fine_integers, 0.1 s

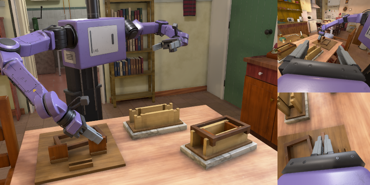R 550 -402 873, 34 61 -71, 87 -49 0, 10. L 408 157 1112, 12 -99 -7, -98 -11 -16, 94. Base. Camera 1216 -881 1311, -65 69 -32, 73 68 -3
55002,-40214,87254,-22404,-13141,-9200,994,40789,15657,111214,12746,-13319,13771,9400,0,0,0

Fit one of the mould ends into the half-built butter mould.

55008,-40218,88920,-22431,-13121,-9222,44,40778,15662,111217,12744,-13320,13773,9400,-1,0,-5
